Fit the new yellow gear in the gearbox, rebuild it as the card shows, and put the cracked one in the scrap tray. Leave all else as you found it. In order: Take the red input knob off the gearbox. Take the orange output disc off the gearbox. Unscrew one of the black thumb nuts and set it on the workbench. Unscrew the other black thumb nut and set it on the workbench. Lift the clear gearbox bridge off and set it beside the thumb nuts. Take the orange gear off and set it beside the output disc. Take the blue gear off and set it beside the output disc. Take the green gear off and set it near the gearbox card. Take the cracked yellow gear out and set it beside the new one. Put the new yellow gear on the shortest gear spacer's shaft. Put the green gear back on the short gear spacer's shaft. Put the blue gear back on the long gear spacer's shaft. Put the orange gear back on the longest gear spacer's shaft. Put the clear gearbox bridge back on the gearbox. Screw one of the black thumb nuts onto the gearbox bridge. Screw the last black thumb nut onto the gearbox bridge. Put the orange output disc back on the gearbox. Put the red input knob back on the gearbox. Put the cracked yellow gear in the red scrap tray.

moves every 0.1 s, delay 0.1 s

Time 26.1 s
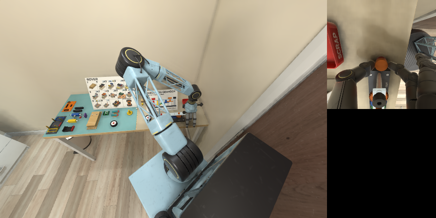C550 R558700393501600495509495401034t500470676i530598675m500527678r470598675e462568375

R500499500t500499500m500500499
R500494500t500496500m500503500
R500488500500502500500t500495500m500504500
R499477499500508500500t500496500i500502499r500502499
R497469500501514501500t500499500i500514492m500503500r500514492e492488485
R495468500501516500500i500516490r500516490
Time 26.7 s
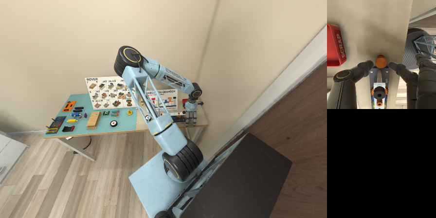C550 R558692393501600496501496400042t500465676i530600675m500530677r470599675e460564370

R494473500500517500500i500514491r500514491
R493477500500517500500i500511492r500511492
R493480500500518500500i500510492r500510492
R492484500500518500500t500499500
R492487500500517500500i500505495r500505495
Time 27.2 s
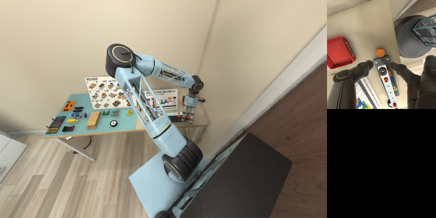C550 R555679393500600497469497405043t500466676i530621661m500532677r470621661e453561363

R493490500501517500500
R492493500501517500500i500503497r500503497e488507495
R492496500500517500500i500503497r500503497e488510497
R492499501500517500500i500503497r500503497e489510498
R493502500500517500500i500503497r500503497e490511499
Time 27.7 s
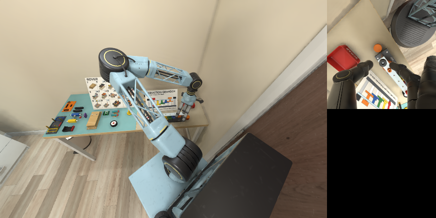C550 R550675393500600498440499420044t500465676i530620661m500532677r470620661e447565360

R494506500501517500500i500503497r500503497
R495512500501517500500i500503497r500503497
R496515500500516500500r500503497
R498515500500510500500i500506494r500506494
R500513500
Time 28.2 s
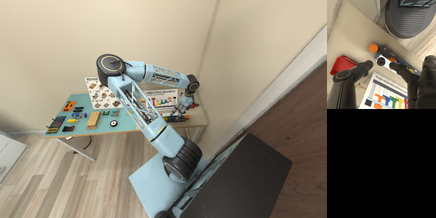C550 R548680393500600499419500442044t500465676i530618663m500532677r470617663e443572362

R500508500
hold
R500500500
hold
Rt500501500
R500499500500497500500t500505500m500496500
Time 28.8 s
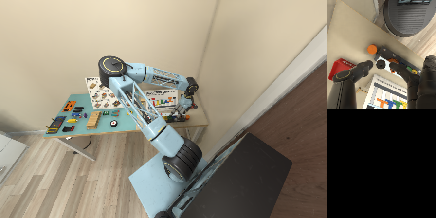C550 R548683393500600500418500442044t500465676i530619662m500532677r470619662e444573362

R500499501500494500500t500508500m500492500
R500500501500493500500t500511500m500490500e500501500
R500500500500493500500t500502500m500498500
R500500500500493500500t500508498i500503497m500488497r500503497
R501499500500493500500t500502500i500506495m500499500r500506495
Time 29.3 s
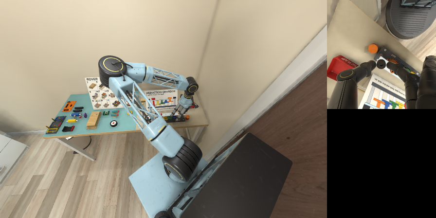C550 R548682393500600500425500434028t500473676i530619662m500524677r470619662e444572362

R500500500500493500500t500504500m500497501
R500500500500491500500t500503499i500505495m500494498r500505495
R500500499500478500500t500511496i500499501m500481493r500499501
R501500499500465500500t500518493i500493505m500472487r500494505e506484496
R501499500500459500500i500492506m500472487r500492506
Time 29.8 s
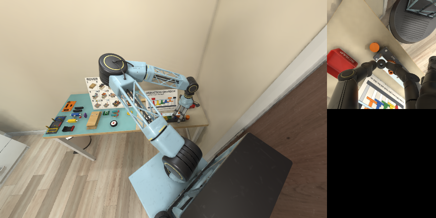C550 R548683393500600499446499416020t500476675i530622659m500520677r470622659e447567361

R501500500501457500500t500520492i500492506m500472487r500492506e510481495
R501499500501456500500i500492505m500471487r500492506
R501499500500456500500i500492505r500492505
R501500500500456500500i500492505r500492505e514479494
R501499501501457500500i500492505r500492505
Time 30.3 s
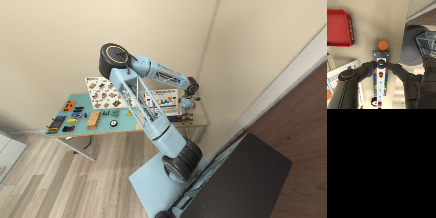C550 R548683393500600499524499403019t500477675i530609668m500519677r470609669e454556358

R501499501501457500500i500492505r500492505
R502499501500456500500i500492504r500492504e517479494
R502500501500455499500t500519493i500492504r500495502
R501499501501458500500e518480493
R501499501501473500500i500496502r500496501
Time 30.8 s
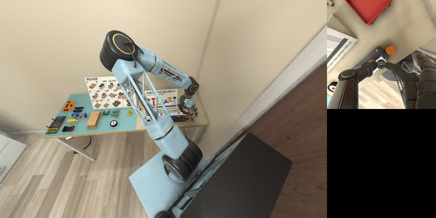C550 R548683393501600499588499452019t500477675i530597675m500519677r470598675e464544355

hold
hold
hold
R501500500500504500500t500515495m500478491
R501500499500507500500t500505498m500492497
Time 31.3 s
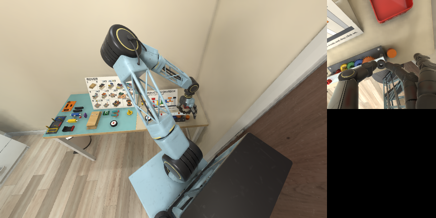C550 R548682393500600500594499466019t500477675i530595676m500519677r470594676e464543354

R501500500500508500500t500500499m500501500
R500500500500510500500t500499500
R500500500500524500500m500501500
R500500499500538500500
R500500499500544500500t500498500i500502499m500503500r500502499e480523508
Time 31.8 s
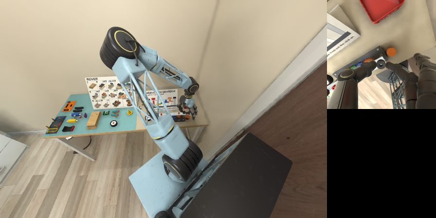C550 R548682393500600500580499440024t500474676i530595676m500521677r470594676e460548355

R500500499500545500500t500495499i500511494m500506500r500512495
R500501500500544500500t500494500i500519489m500507501r500520489
R500500500500542500500t500496500i500520488e484523507
R499500500500529500500t500499500i500518488r500516489
Ri500511492r500512491
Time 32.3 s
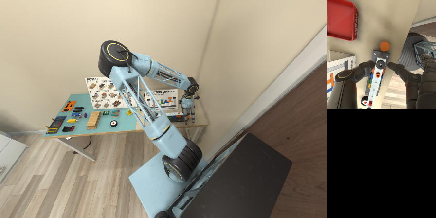C550 R548682393501600500514500401036t500469676i530614665m500528678r470613666e451559359

R500500500500502501500i500507494r500509493
hold
R500500500r500502498
hold
Ri500501499r500501499
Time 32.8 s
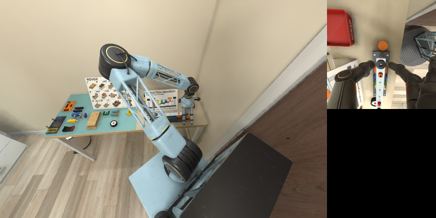C550 R548683393500600500509500400036t500469676i530624658m500528678r470623658e451559359

R507500498r500504497
R515500496
R507500496r500502498
R490500496
R479500491
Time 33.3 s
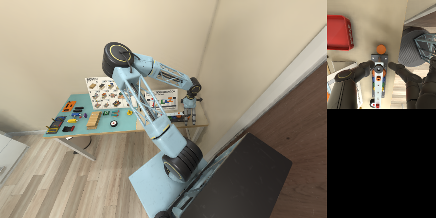C550 R550683391500600500509500400036t500469676i530625657m500528678r470625656e452558359

R478500484e481499479
R486500475
R496500468t500506499
R511500470t500507499
R521500479t500507499
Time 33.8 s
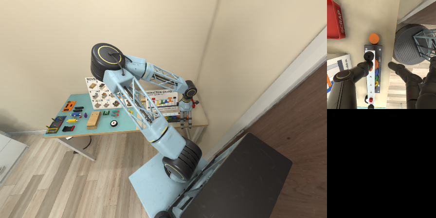C550 R544682380500600500509500400038t500467676i530625657m500528678r470625656e449555352

R524500496t500502500
R522499510t500499500e515506521
R514499523
R503500530
R490500527
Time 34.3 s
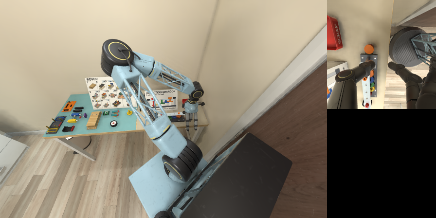C550 R554682383500600499509499400032t500473675i530625657m500528678r470625656e455557361

R478500522t500493502
R470501507t500490503
R469502488t500495502e478499477
R483501474
R497500468t500503500
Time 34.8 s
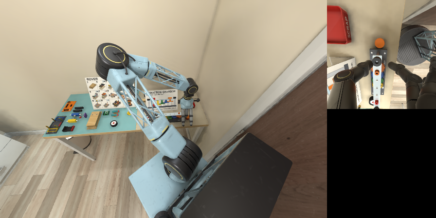C550 R544682387500600500509500400042t500463677i530625657m500528678r470625656e448557353

R510500471t500506499
R521500478t500507498
R523500495
R522499510e515506521
R513499523t500501500
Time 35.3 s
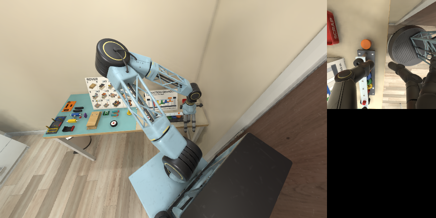C550 R551682378500600500509500400037t500469676i530625657m500528678r470625656e455554358

R503500530
R490500527
R478500521t500493502
R470501506t500491502
R470502488t500496501e478499477
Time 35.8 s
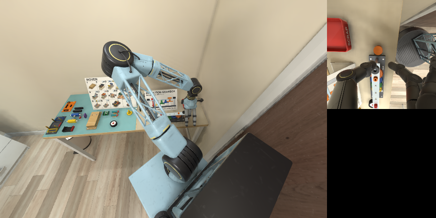C550 R549682390500600500508500400037t500468676i530625657m500528678r470625656e450558357

R483501475t500501500
R496500468t500504500
R510500470t500506499
R521500478t500508499
R523500495t500504499
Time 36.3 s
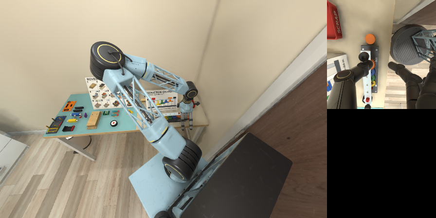C550 R546682378500600500509500400039t500466677i530625657m500528678r470625656e451553354

R521499510e515506521
R513499523
R503500530
R490500527
R480500522t500493502
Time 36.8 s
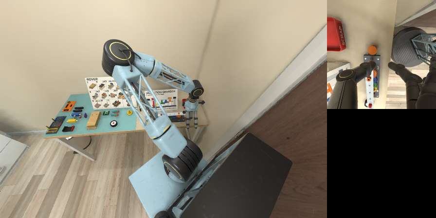C550 R554682386500600499508499400029t500476674i530625657m500528678r470625656e455557361

R485501516t500490503
R499502510t500494501
R503501506500499500500t500497500
R491501502t500501500e491503494
R485500499
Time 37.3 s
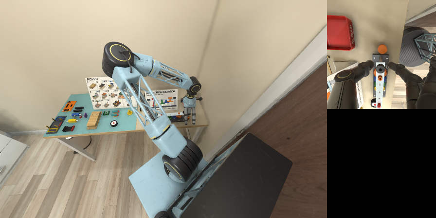C550 R550682393500600499509499400039t500466676i530625657m500528678r470625656e452559359

R493500499
hold
hold
hold
hold
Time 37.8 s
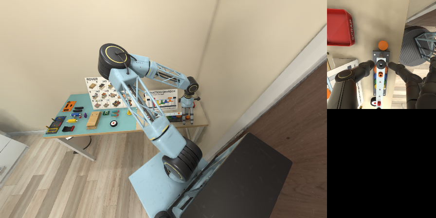C550 R548682393500600500509500400037t500469676i530625657m500528678r470625656e451559359

R509499497
R515499495
R505499495
R488500495
R478500490
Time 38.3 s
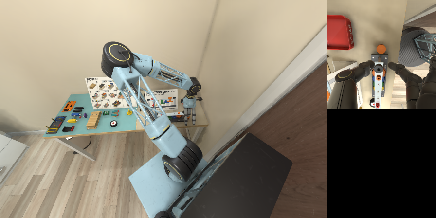C550 R550682391500600500509500400037t500469676i530625657m500528678r470625656e452558358

R479500482t500502499
R488500473e488495483
R499500468t500506498e496494490
R513500473t500508498e508493502
R522499483t500505499e517495512
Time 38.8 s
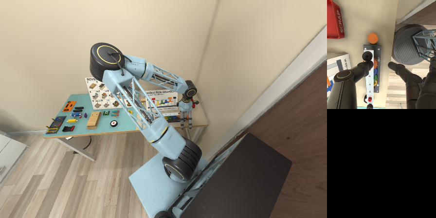C550 R544682380500600500509500400037t500468676i530625657m500528678r470625656e449554352

R524499498t500501500e519500519
R521500513t500499501e516505520
R511500525e508508515
R501500530e500510509
R487500526e490508499
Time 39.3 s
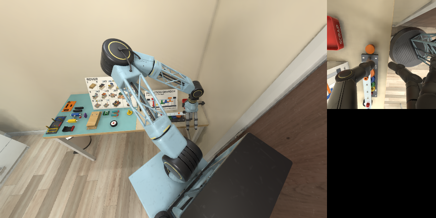C550 R554681384500600499509499400030t500475675i530625657m500528678r470625656e455556360

R476500520t500491502e483505489
R469501503t500489502e480500481
R469502487t500496500e480497476
R480500484
R489500490t500503499
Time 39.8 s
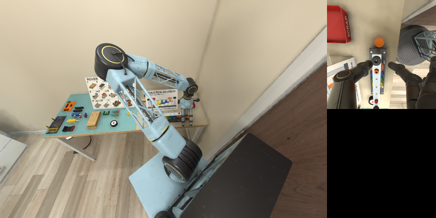C550 R543681387501600500509500400041t500464677i530625657m500528678r470625656e447557352

R496500505t500504500
R503500517t500504500
R513501518
R520501513
R515500507
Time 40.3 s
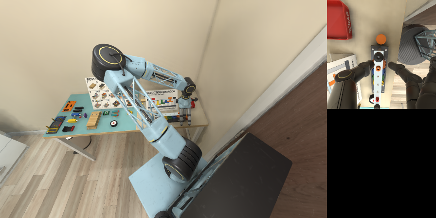C550 R545682391501600499509499400037t500469676i530625657m500528678r470625656e450558357

hold
R500500500
hold
hold
hold
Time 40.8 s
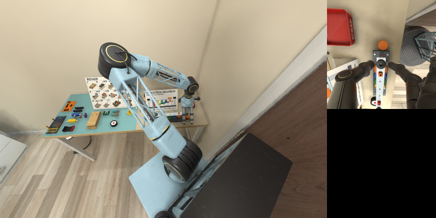C550 R548682393500600500509499400036t500469676i530625657m500528678r470625656e451558358

R499500500500518500500e492512503
R499500500500536500500
R499500500500542500500
R500500500500542500500e488521506
R501500500499543500500
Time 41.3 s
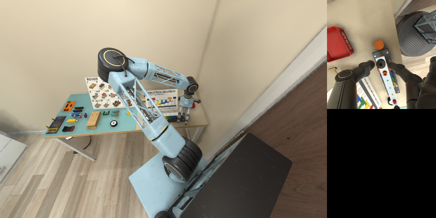C550 R547682393500600500461500408036t500469676i530625657m500528678r470625656e446566360

R499500501500543500500
R500500500500542500500e490520504
R500500500500542500500
R500500501500543500500e493520505
R500500501500543501500
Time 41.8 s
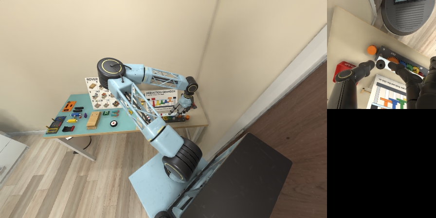C550 R547682393501600500407501465036t500469676i530625657m500528678r470625656e441577362

R500500501500542500500e493518504
R500500501500542500500
R500501500500542500500e494518504
R501500500500542501500
R500500500500542501500e497517505
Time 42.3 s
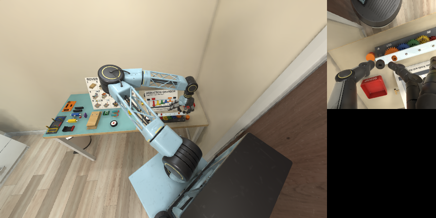C550 R547682393501600500409501542036t500469676i530625657m500528678r470625656e438586365

R500500500500543500500
R500501500499543500500
R501500501500542500500e498514504
R501500500500541500500
R500500500500541500500e497515503
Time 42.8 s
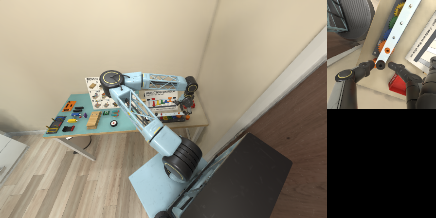C550 R547682394501600500467500594036t500469676i530625657m500528678r470625656e436595366

R501500500500541501500
R501500500500541500500e500515504
R501500500500541500500
R500500500500540500500e499514503
R500500500500540500500
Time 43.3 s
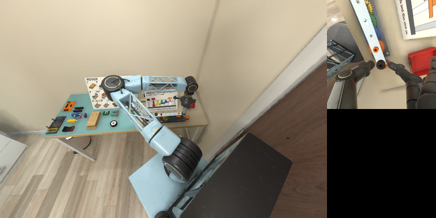C550 R548682394501600500542500591036t500469676i530625657m500528678r470625656e435602368

R500500499500541500500
R500500499500541500500e501512503
R501500499500537501500
R500500500500522500500
R500499500500507500500
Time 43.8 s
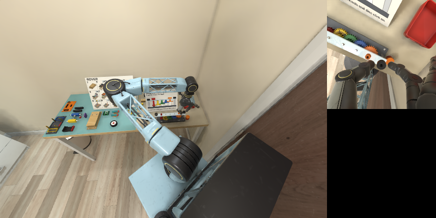C550 R548682393500600500591500541036t500469676i530625657m500528678r470625656e435607369

hold
hold
hold
R500501500500497500500t500503500m500497500
R501501500500494500500t500506500m500495500
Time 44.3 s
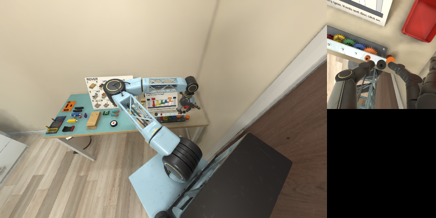C550 R548682393500600500592500540036t500470676i530625657m500528678r470625656e435607369

R501501500500493500500m500495500
R501500500500493500500t500506500m500495500
R500500500500493500500t500506500m500495500e500500500
R500500500500491500500t500501500m500495500
R500500500500479500500m500498500e499497499
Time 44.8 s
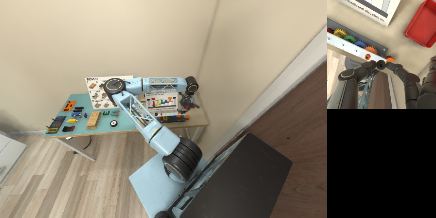C550 R548682393500600499586500552023t500476677i530625657m500521678r470625656e435606369

R500500500500465500500t500507497i500498502m500490496r500497503
R500500500500458500500t500515494i500493506m500481492r500493506e501489498
R500500500501457500500t500520492i500493506m500474488r500493506
R500499500501458500500i500492506m500475489r500492506e501487497
R500499500500458500500t500518493i500492506r500492506
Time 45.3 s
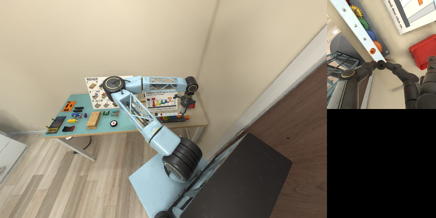C550 R548682393500600500535500594019t500477676i530619662m500519677r470619662e436600368

R500499501500458500500i500492506r500492506e502487498
R500499501500457500500i500492505r500492505
R499499501500457500500i500492505r500492505e502487497
R499499500500458500500i500492505r500492505
R499499500500458500500i500492505r500492505
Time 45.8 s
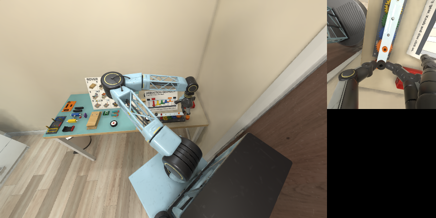C550 R548682393500600499457501590019t500477676i530607670m500519677r470607670e437593367

R499499501500458500500i500492504r500493504e502486496
R499499500501457500500
R499499500501457500500e503485496
R499499500500458500500i500496501r500498501
R499499500500458500500
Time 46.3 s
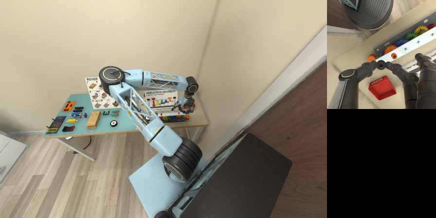C550 R547682393500600500406500533019t500477676i530597675m500519677r470599675e439584365

R499499500500457500500e505483495
R499499500500457500500
R499499500500458500500e505484495
R499499500501458500500
R499499500501458500500e506482495
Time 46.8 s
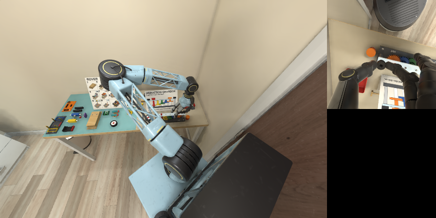C550 R548682393500600499410500456019t500477676i530594676m500519677r470598675e442574363

R499499499500458500500
R499499500500458500500
R499499499500457500500e510481494
R500499499500457500500
R500499499500458500500
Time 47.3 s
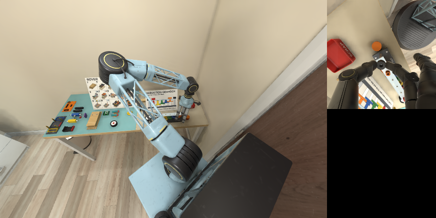C550 R548682393500600499469499405019t500477676i530594676m500519677r470598675e448564360

R500499499501458500500e512479494
R500499500501457500500
R500499499500457500500
R500499499500456500500e515479492
R500499500500456500500
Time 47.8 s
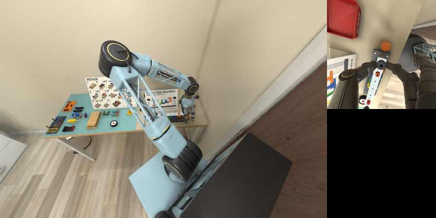C550 R548682393500600500547500412019t500477676i530594676m500519677r470598675e455553357

R500498500500456500500
R501499500500455500500e520477492
R500500500500455500500
R500500500500454500500
R501499500501454500500e524478492
